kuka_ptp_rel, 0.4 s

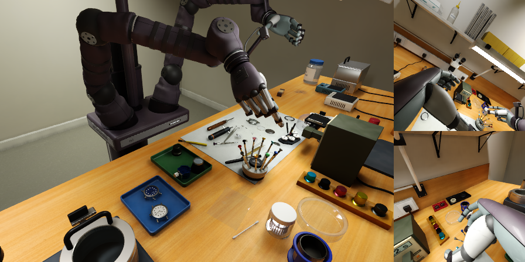R joints -5 32 28 88 -87 54 136, 776 -48 175, 54 39 -74, 59 -81 0, 45, tips 16 0 140, 15 84 141, 7 35 79, -9 32 70, -23 32 62. L joints -6 -7 -13 92 41 41 10, 581 268 314, 37 -87 -34, -92 -39 -2, 114, tips 15 24 137, 21 -109 141, 4 -109 141, -13 -110 136, -28 -111 118. Torso joints 398. Camera 975 -542 418, -59 62 -52, 70 71 4

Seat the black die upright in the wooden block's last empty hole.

END
